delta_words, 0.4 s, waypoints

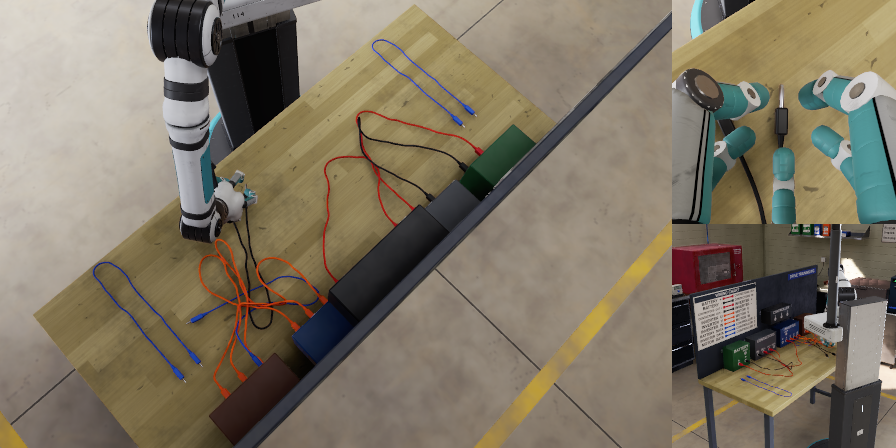R -208 1258 492, 14 78 61, 74 33 -59, 45, tips 0 -31 146, 29 -10 146, 18 24 147, -18 25 146, -30 -9 147. Base. Camera 1351, 4 95 31, 100 -4 0

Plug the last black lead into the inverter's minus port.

R down 28 near 2 tipaway 5 ccw 20 tipright 10 close 1t500500500i500500500m500500500r500500500l500500500 B500500500
